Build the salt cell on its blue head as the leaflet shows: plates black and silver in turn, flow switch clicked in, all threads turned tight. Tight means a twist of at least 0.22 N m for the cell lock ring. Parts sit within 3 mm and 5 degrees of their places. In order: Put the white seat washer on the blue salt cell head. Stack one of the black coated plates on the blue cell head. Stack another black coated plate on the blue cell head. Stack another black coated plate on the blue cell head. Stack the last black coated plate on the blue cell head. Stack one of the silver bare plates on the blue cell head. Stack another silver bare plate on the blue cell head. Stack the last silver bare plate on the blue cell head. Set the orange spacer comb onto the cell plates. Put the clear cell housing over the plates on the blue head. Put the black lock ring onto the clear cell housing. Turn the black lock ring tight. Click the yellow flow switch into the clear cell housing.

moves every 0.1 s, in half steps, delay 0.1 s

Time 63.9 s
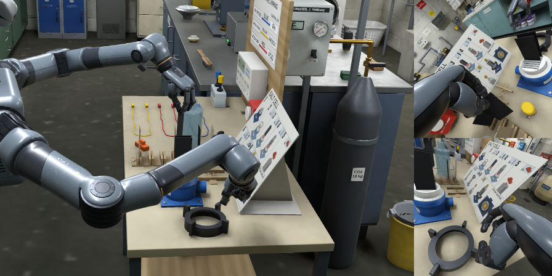C523 R525691601469593521555500584007t517530607i525562609m506544575r487540567e452654525 L486661696505600506410502543000t517458622i524445624m506445624r487459558e381640731

L457488430501552496500
R499500501 L456488432501552496500
L458488432501554496500
L460488430501554496500
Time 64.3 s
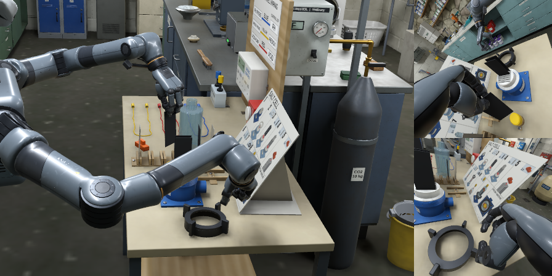C523 R525691601469593521555500584007t517530607i525562609m506544575r487540567e452654525 L478658681512599505433504574000t517458622i524445624m506445624r487458557e380640731

L461486429500552494500
L467486432500550494500
L474486436500548494500
L487492443499540496500e533502482
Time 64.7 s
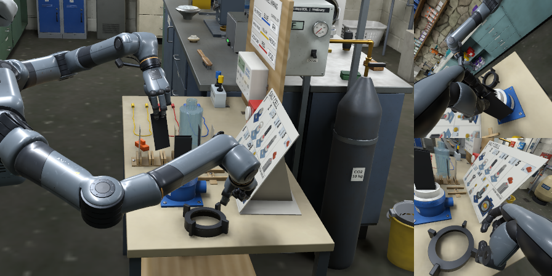C523 R525691601469593521555500584007t517530607i525562609m506544575r487540567e452654525 L470655666518598501467505594000t517458622i524445624m506445624r487458557e384642729

L498498449500532497500e536500479
L506502458499520499500e531502481
L509502463
L507502479500502500500
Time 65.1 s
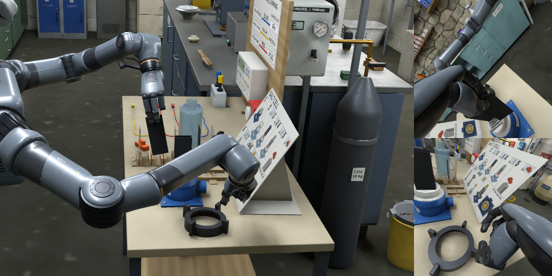C523 R525691601469593521555500584007t517530607i525562609m506544575r487540567e452654525 L469654655520598496490506599000t517458622i524445624m506445624r487458557e391642725

L501500493500500500500
L499500499
hold
L503500500
